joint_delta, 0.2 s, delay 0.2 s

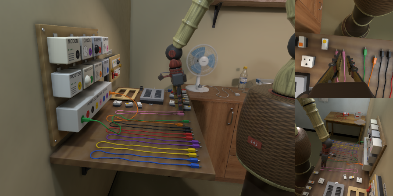R joints 50 20 40 93 -9 36 159, 316 -374 56, -18 7 -98, 36 93 0, 18. Torso joints 316. Base. Camera 859 451 405, -38 -87 -31, -92 38 4

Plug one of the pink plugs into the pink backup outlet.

R497526509483497481507500 B500500500
